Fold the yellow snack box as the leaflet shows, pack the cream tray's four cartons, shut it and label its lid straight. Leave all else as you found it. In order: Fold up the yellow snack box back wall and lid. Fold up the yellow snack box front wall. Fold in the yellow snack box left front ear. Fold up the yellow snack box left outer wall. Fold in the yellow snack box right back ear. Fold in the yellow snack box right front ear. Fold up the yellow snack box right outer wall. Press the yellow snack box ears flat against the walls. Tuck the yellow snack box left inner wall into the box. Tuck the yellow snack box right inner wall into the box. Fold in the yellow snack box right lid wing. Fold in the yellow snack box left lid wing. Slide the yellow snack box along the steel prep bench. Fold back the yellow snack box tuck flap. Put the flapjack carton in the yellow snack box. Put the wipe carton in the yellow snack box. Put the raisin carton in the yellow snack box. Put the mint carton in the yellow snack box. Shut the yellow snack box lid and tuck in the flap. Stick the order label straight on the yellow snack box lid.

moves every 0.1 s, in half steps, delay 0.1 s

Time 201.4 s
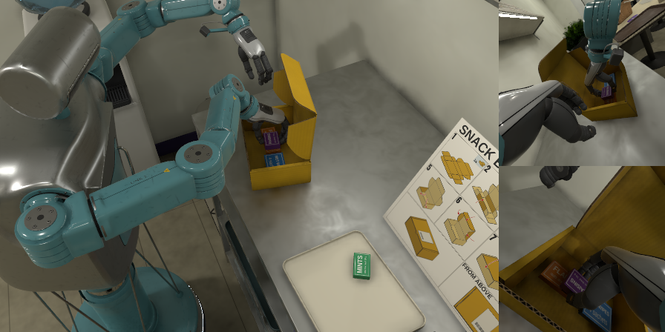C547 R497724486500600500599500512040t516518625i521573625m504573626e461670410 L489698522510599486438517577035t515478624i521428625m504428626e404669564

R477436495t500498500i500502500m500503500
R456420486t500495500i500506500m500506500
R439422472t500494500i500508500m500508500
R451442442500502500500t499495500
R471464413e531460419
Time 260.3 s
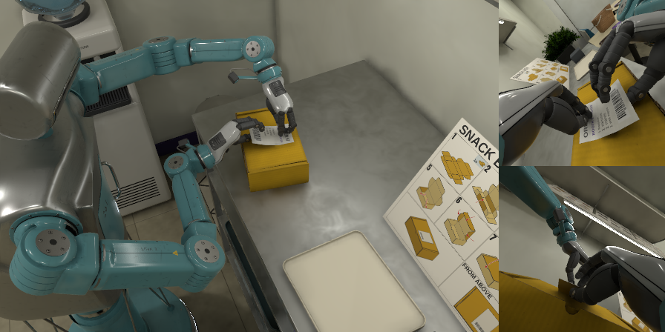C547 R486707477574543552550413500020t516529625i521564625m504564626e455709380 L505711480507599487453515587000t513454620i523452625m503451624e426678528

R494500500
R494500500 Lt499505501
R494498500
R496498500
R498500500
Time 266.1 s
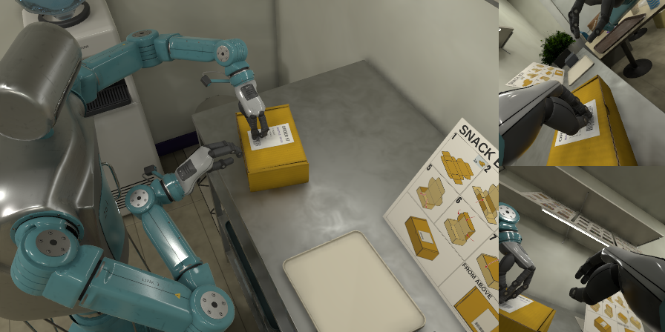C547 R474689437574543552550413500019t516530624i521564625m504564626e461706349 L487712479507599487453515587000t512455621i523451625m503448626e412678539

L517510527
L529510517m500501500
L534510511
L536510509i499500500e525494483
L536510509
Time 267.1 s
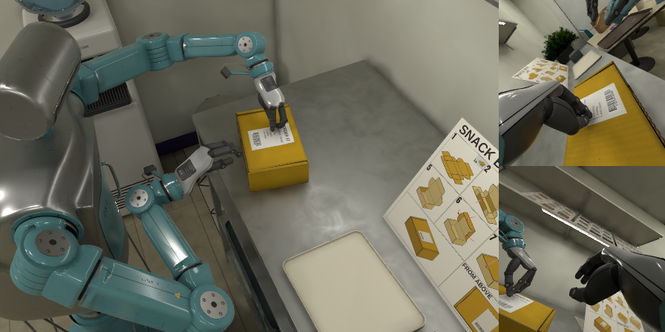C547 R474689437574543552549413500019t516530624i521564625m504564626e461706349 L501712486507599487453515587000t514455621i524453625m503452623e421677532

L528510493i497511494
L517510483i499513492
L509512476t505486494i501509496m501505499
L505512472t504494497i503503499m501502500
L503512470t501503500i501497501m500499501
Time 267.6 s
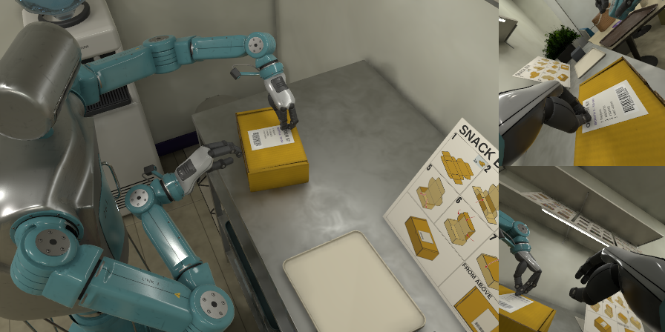C547 R474689437574543552550413500019t516530624i521564625m504564626e461706349 L507712483507599487453514587000t512451620i521456623m503451623e426677527

L503512468t499506501i499494502m500497502
L501512468
L495512470t499505501i501495502m499497503
L485512479i502496502
L474512487t499505501i502496502m499497503
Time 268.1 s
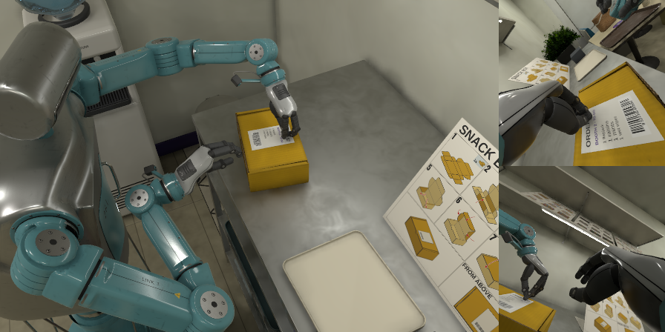C547 R474689437574543552550413500019t516530624i521564625m504564626e461706349 L507712476507599488453514587000t513454620i522454624m503451624e428677525

L466512491m499496502e477502523
L462512493m499496502e475500525
L460512495
L460512497
L462512497
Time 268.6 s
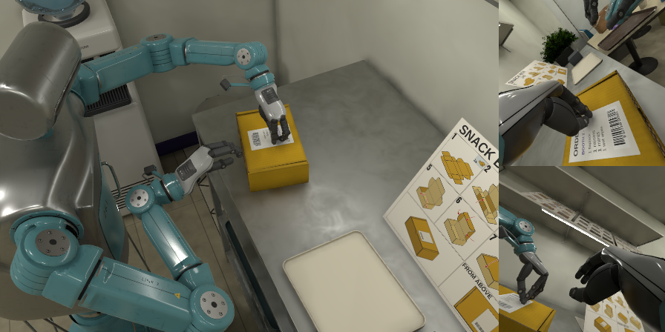C547 R474689437574543552550413500019t516530624i521564625m504564626e461706349 L499712473508599488453515587000t513457621i524451625m502449625e423677531

L462512495t501491497i499506498m501503500
L462512495t503480492i497513494m501507497
L462510495t503476489i497516492m501508496
L470510497t502486494i497507497m501505498
Lt500498499i499499500m502502499
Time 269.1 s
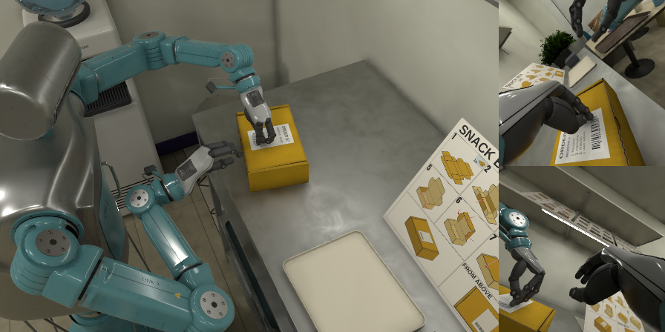C547 R474689437574543552550413500019t516530624i521564625m504564626e461706349 L490712472508599488453515587000t513449618i523458623m502450624e417678536

L492508500t500506502i503497502m502500501
Lt498509503i500495502m501499501
Lt498508502
L498504502i502495502
L498482504t497513503i502492503m499494502
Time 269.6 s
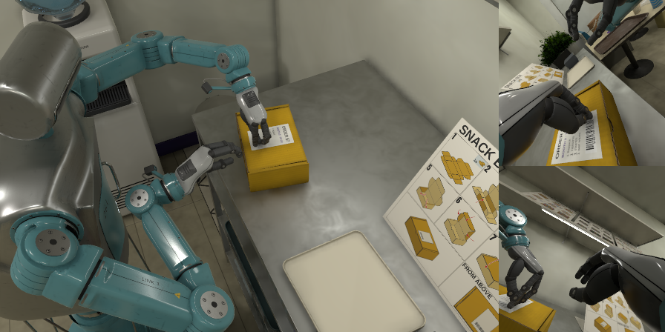C547 R474689437574543552550413500019t516530624i521564625m504564626e461706349 L488712472508599487453515587000t514450619i523453625m503450625e416678537

L498456506t497523503i503482504m499485502
L499436516t496529503i503475504m499482502
L497436532t499521501i500480501m500484500
L496450562t501511501i498489499m501490499e481472517
L495466588t502504501i498495499e471478523
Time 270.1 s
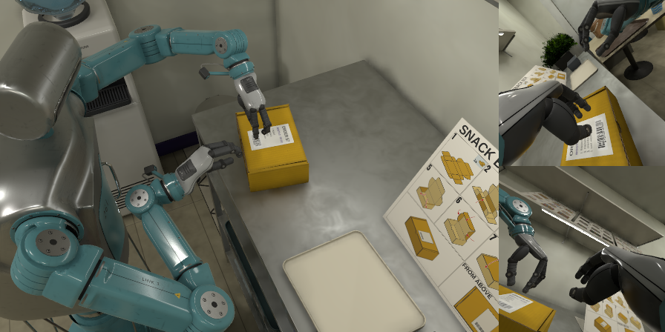C547 R474689437574543552550413500019t516530624i521564625m504564626e461706349 L488701475507599488453514587029t510476622i526431628m502433626e415673538

L496476604t502501502i498499499m501498500
L496478606t502499501i498500499m501499500
L494478604t502499501m501500500
L494478604
L494478606
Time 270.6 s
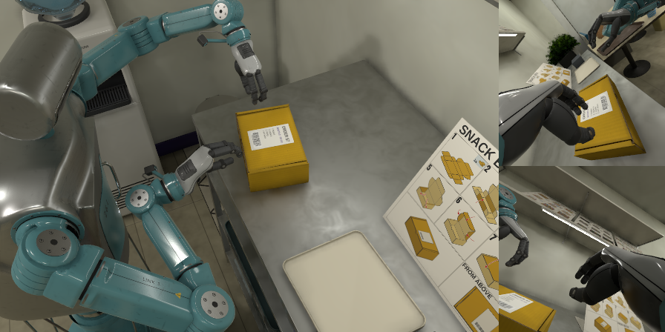C547 R474689437574543552550413500019t516530624i521564625m504564626e461706349 L486693501507599487453514587037t513479623i523428626m504428626e408670543

L495480598i499500500e496480502
L496486562t501499501
Li499501499
Lt501499501
hold
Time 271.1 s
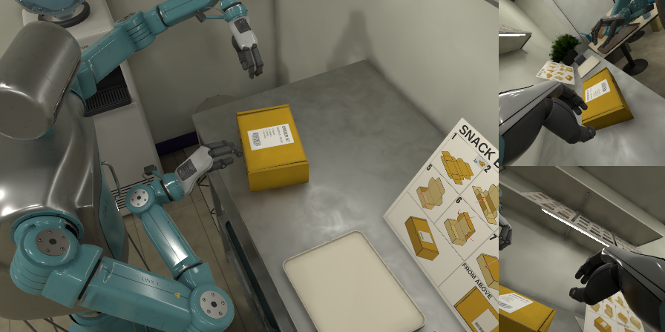C547 R474689437574543552550413500019t516530624i521564625m504564626e460706349 L485689520507599487453515587036t514479624i522428626m504428626e407667543

Lt501500500
R512500492t500495500i500505500m500505500
R531500479t500490500i500510500m500510500
R547500468
R553500464
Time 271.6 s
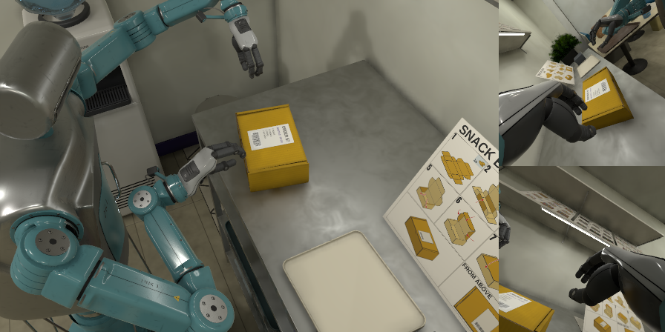C547 R477689435574543552550413500027t515526625i521568625m504568626e461705345 L485689520507599488453514587035t515478625i521429625m504428626e407667543

R553500466
R553500466
R553500466
R553500464
R541500473
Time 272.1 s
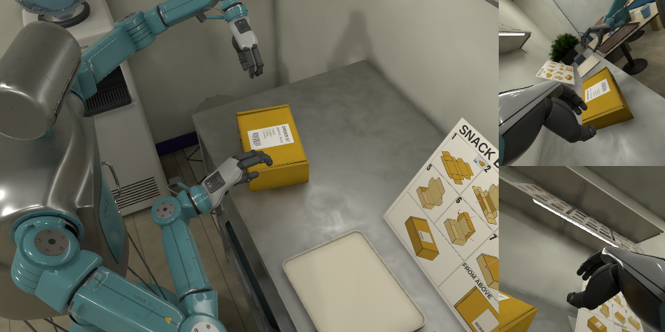C547 R491689426574543552550413500039t515520624i521574625m504574626e459698330 L485689520507599488453514587035t515478624i521429625m504428626e407667543

R519500485
hold
hold
hold
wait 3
R498500500
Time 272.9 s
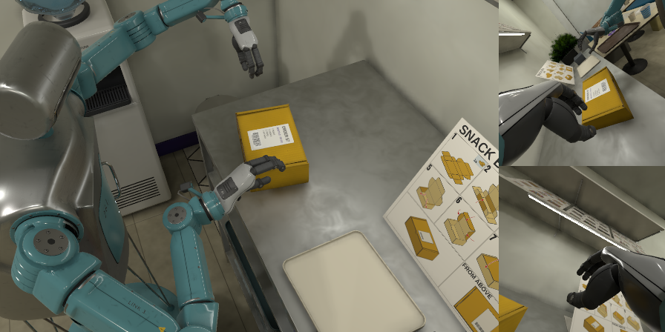C547 R496689423574543552550413500039t515520624i521574625m504574626e458696325 L485689520507599488453514587035t515478624i521429625m504428626e407667543

hold
hold
hold
hold
hold
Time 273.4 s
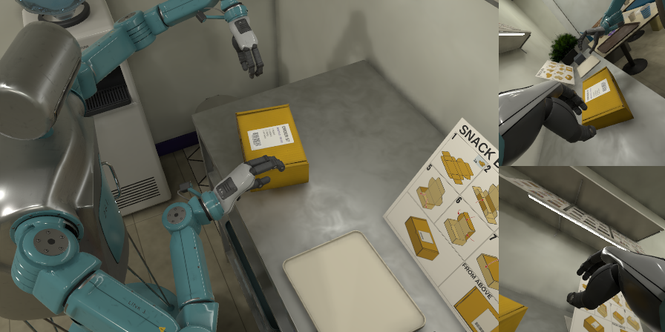C547 R496689423574543552550413500039t515520624i521574625m504574626e458696325 L485689520507599488453514587035t515478624i521429625m504428626e407667543

hold
hold
hold
hold
hold
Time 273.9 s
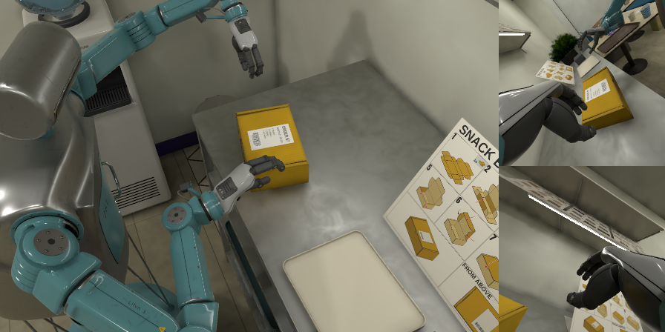C547 R496689423574543552550413500039t515520624i521574625m504574626e458696325 L485689520507599488453514587035t515478624i521429625m504428626e407667543

done
